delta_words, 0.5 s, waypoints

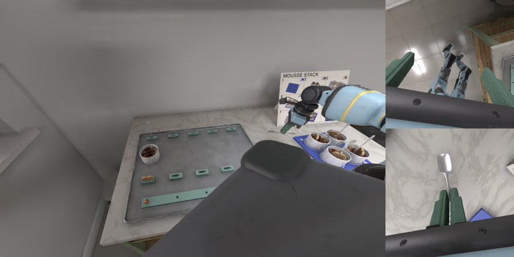R 456 464 499, -12 99 8, 49 -1 87, 5. L -396 203 -125, 0 100 -1, 36 1 93, 110. Base. Head -39 42. Camera 538, 0 67 74, 100 0 0

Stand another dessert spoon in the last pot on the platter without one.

R left 47 up 21 away 9 tipnear 4 ccw 29 tipright 16 close 5 L right 0
